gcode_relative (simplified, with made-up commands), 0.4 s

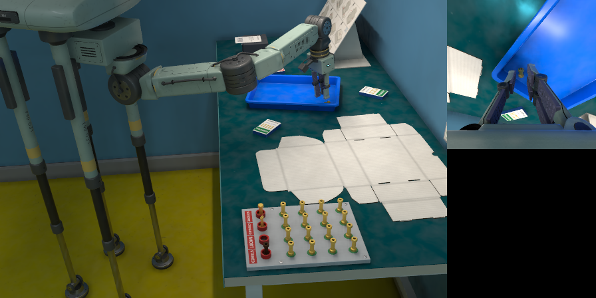R 742 392 59, 9 11 -99, -79 61 0, 22. Base. Camera 1121 -1182 839, -38 76 -53, 91 41 -7

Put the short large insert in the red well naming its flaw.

G91 G1 X0.4 Y-0.9 Z-26.6 A0.0 B0.0 C1.3 S21.6
